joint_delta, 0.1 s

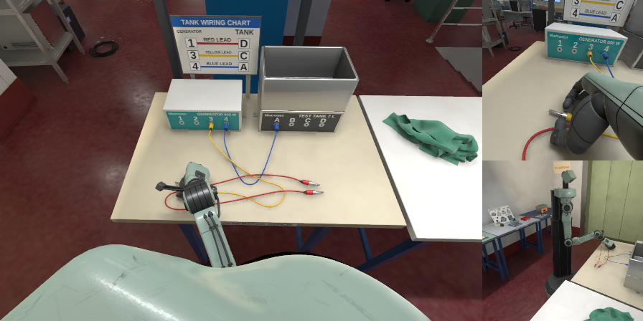R joints -63 -3 119 -3 -70 47, 285 470 1, -22 43 -87, 90 44 0, 13, tips 24 34 128, 23 79 130, 8 52 88, -13 49 80. Torso joints 592. Base. Head 39 55. Camera 86 46 742, 45 37 -81, 63 -78 0

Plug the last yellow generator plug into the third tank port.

R514489503511506488501t499500500i500500500m499501503r500500499 B500500500
